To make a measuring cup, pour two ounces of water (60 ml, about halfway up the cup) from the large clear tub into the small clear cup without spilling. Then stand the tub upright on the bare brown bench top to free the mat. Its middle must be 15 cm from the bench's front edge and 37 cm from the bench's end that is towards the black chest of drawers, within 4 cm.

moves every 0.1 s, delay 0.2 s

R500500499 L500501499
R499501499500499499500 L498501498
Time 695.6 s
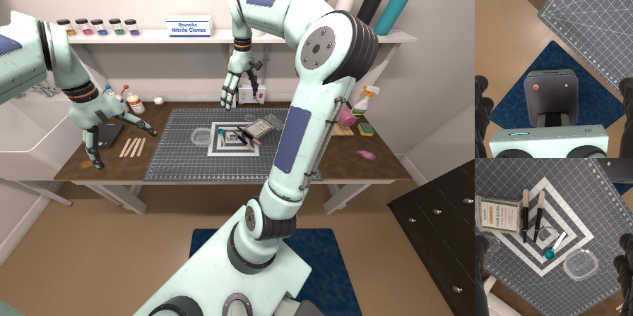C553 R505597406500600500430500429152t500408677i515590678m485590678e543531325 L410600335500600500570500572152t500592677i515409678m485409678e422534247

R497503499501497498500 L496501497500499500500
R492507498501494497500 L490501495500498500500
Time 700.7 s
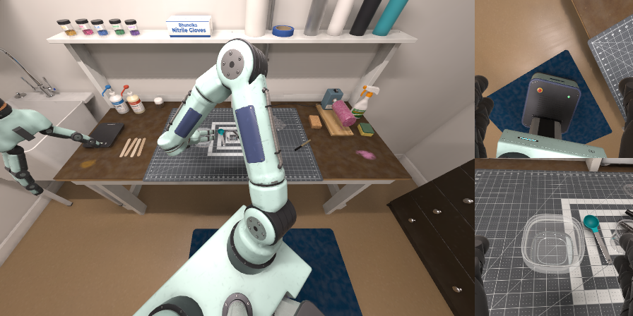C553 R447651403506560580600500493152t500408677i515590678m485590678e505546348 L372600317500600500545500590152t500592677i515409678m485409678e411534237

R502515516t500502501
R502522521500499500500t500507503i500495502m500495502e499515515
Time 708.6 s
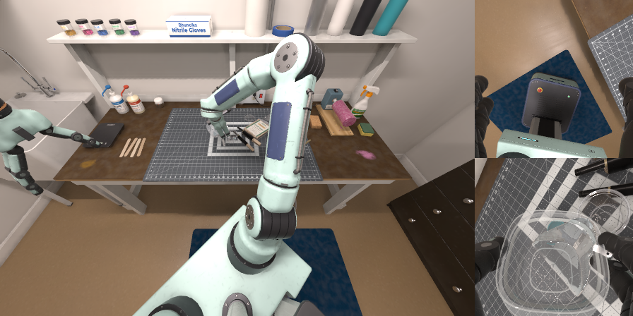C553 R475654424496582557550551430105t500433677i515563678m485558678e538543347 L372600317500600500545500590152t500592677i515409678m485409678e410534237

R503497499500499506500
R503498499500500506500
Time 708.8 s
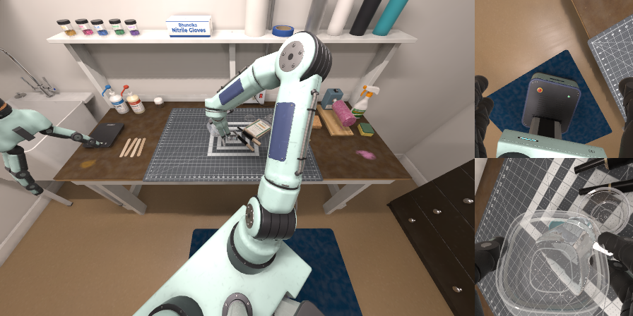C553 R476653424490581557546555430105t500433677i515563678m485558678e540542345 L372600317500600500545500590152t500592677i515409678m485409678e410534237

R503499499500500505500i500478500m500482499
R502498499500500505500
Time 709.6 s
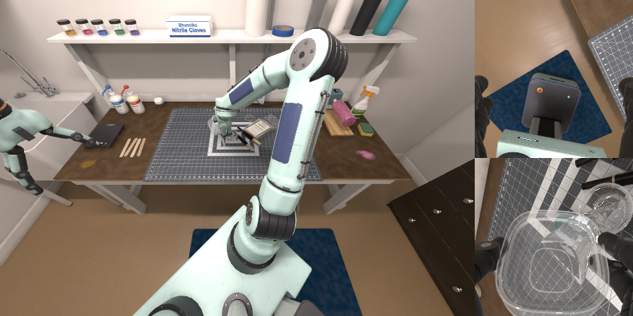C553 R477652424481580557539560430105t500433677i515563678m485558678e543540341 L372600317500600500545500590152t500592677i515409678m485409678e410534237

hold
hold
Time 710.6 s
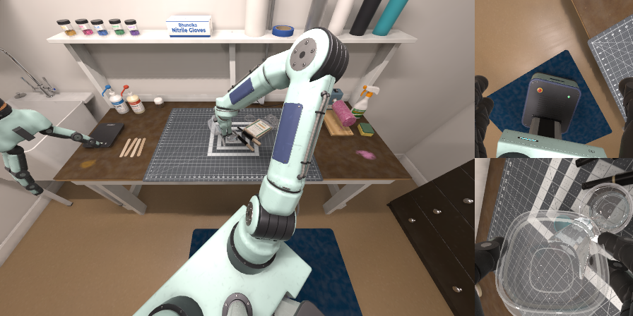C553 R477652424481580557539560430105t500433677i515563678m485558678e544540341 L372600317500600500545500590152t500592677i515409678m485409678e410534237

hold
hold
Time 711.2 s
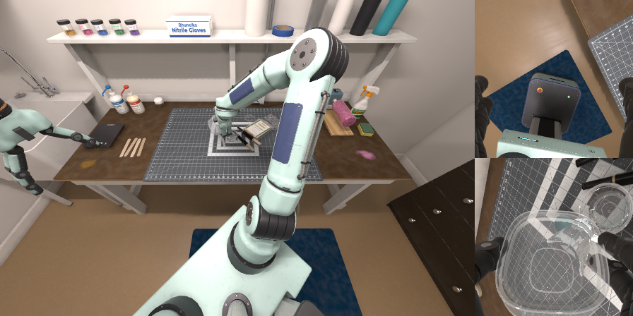C553 R477652424481580557540559430105t500433677i515563678m485558678e543540342 L372600317500600500545500590152t500592677i515409678m485409678e410534237

R494506499500500488500
R494505499500500487500
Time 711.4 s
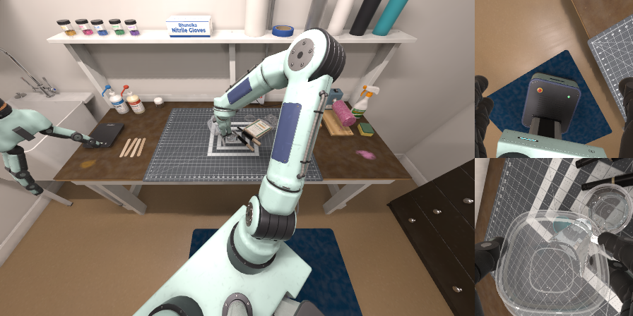C553 R477652424486581557543557430105t500433677i515563678m485558678e541541344 L372600317500600500545500590152t500592677i515409678m485409678e410534237

R494505499500500488500
R496505499501501491500
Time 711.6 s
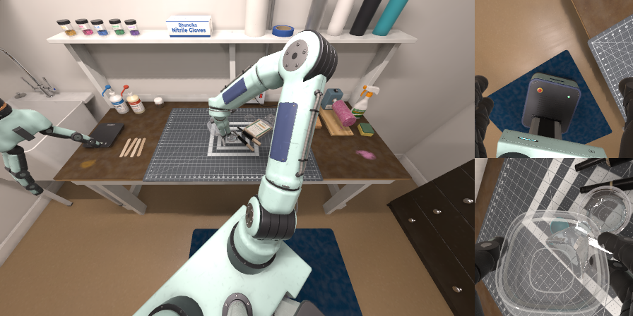C553 R476654424493582557549552430105t500433677i515563678m485558678e538543347 L372600317500600500545500590152t500592677i515409678m485409678e410534237

R498504499501501494500
R499502499500500497500
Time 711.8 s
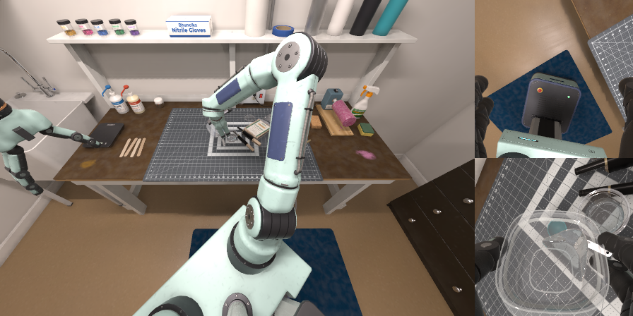C553 R475655424500582557553548430105t500433677i515563678m485558678e535544349 L372600317500600500545500590152t500592677i515409678m485409678e411534237

hold
hold
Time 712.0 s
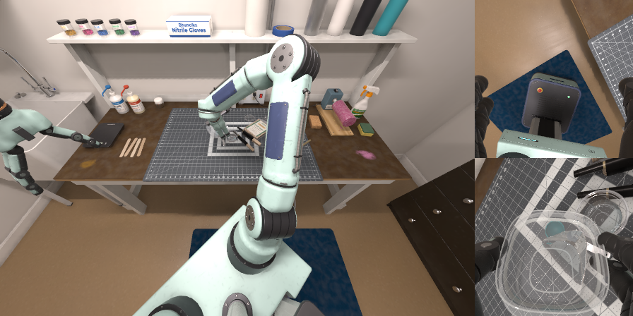C553 R474655424503582557554546430105t500433677i515563678m485558678e534545350 L372600317500600500545500590152t500592677i515409678m485409678e411534237

hold
hold
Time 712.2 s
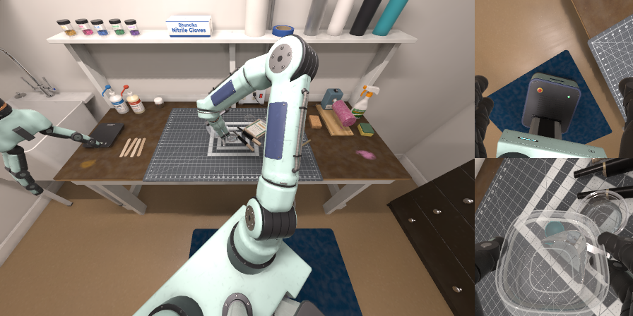C553 R474655424503582557555546430105t500433677i515563678m485558678e533545350 L372600317500600500545500590152t500592677i515409678m485409678e410534237

hold
hold
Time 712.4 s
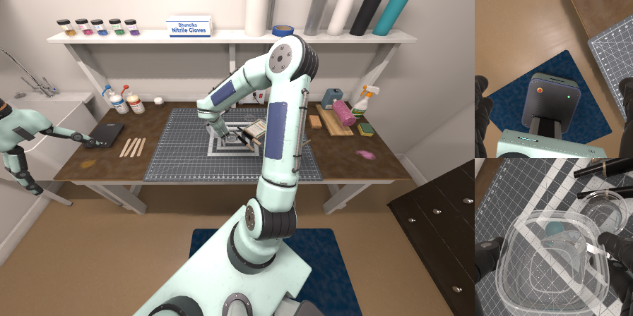C553 R474655424503582557555546430105t500433677i515563678m485558678e534545350 L372600317500600500545500590152t500592677i515409678m485409678e410534237

hold
hold
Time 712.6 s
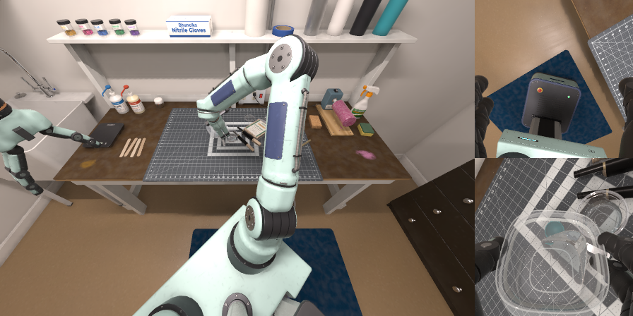C553 R474655424503582557555546430105t500433677i515563678m485558678e534545350 L372600317500600500545500590152t500592677i515409678m485409678e410534237

hold
R501499499500500502500
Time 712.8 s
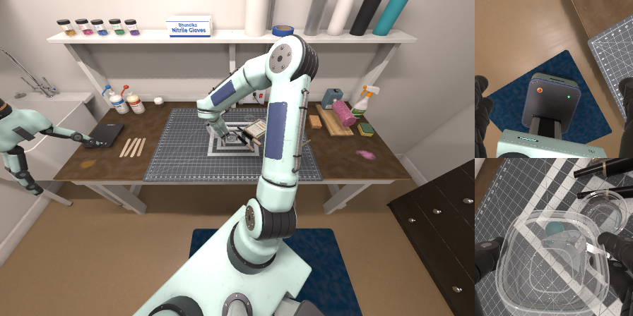C553 R474655424503582557555546430105t500433677i515563678m485558678e534545350 L372600317500600500545500590152t500592677i515409678m485409678e410534237

R502497499500500505500
R504496499500500509500
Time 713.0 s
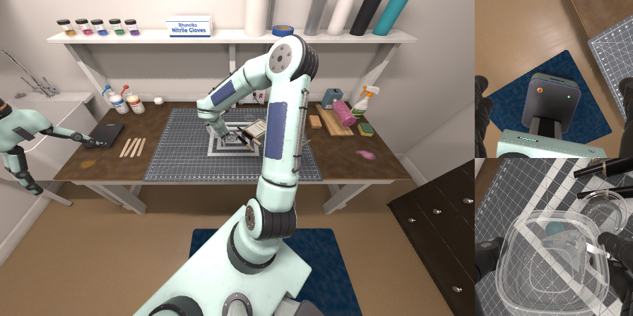C553 R474655424503582557554547430105t500433677i515563678m485558678e534545350 L372600317500600500545500590152t500592677i515409678m485409678e410534237

R505495499500500512500
R506496499500500512500
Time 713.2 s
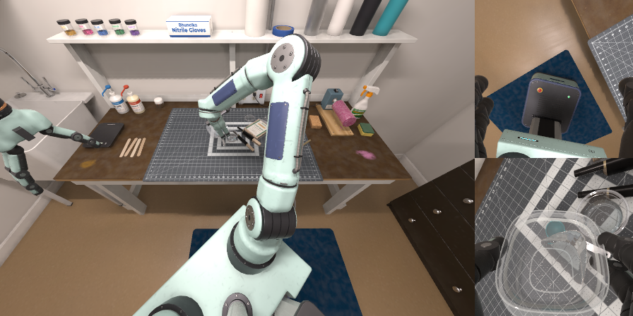C553 R475654424498582557551550430105t500433677i515563678m485558678e536543348 L372600317500600500545500590152t500592677i515409678m485409678e411534237

R505496499500500510500
R504497499500500508500
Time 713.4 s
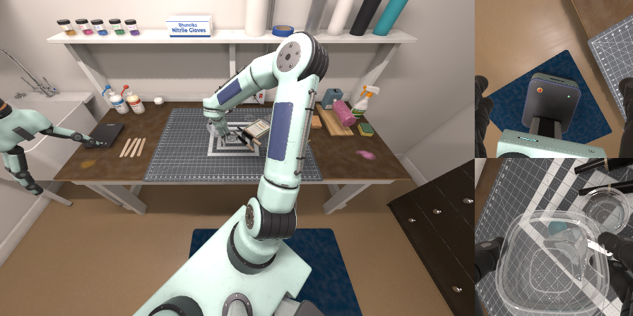C553 R476654424492582557547553430105t500433677i515563678m485558678e540542345 L372600317500600500545500590152t500592677i515409678m485409678e410534237

R503498499500500506500
R501499499500500504500
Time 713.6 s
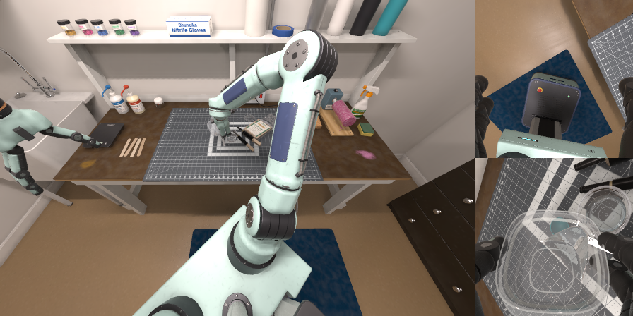C553 R476653424487581557543557430105t500433677i515563678m485558678e542541343 L372600317500600500545500590152t500592677i515409678m485409678e410534237

R501500499500500503500
R501500499500500502500
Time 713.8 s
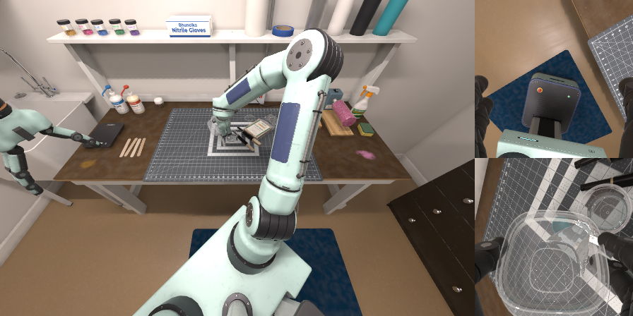C553 R477652424483580557541558430105t500433677i515563678m485558678e542540342 L372600317500600500544500590152t500592677i515409678m485409678e410534237

R501500499500500502500
R501500499
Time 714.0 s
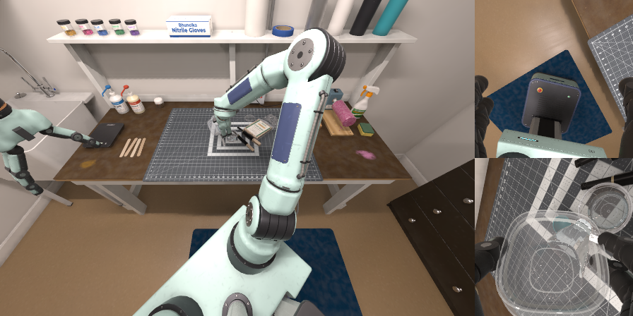C553 R477652424482580557540559430105t500433677i515563678m485558678e543540341 L372600317500600500544500590152t500592677i515409678m485409678e410534237

hold
hold
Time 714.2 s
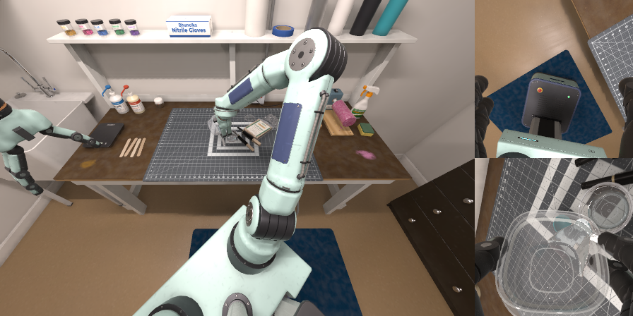C553 R477652424481580557539559430105t500433677i515563678m485558678e543540341 L372600317500600500545500590152t500592677i515409678m485409678e410534237

hold
hold
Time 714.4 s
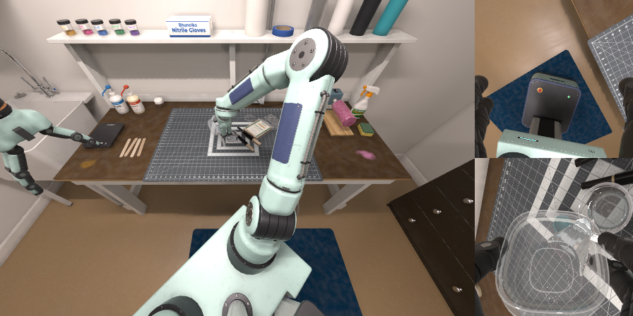C553 R477652424481580557539559430105t500433677i515563678m485558678e543540341 L372600317500600500545500590152t500592677i515409678m485409678e410534237

hold
hold
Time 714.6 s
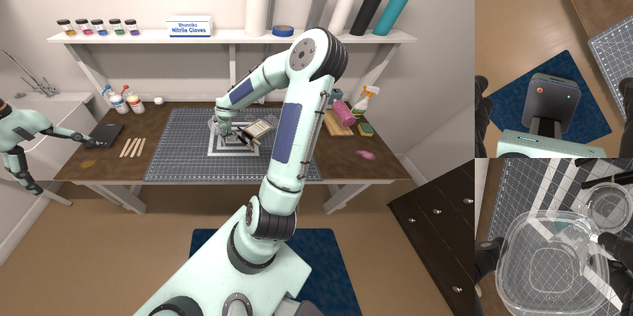C553 R477652424481580557539559430105t500433677i515563678m485558678e543540341 L372600317500600500545500590152t500592677i515409678m485409678e410534237

hold
R498502499500500497500
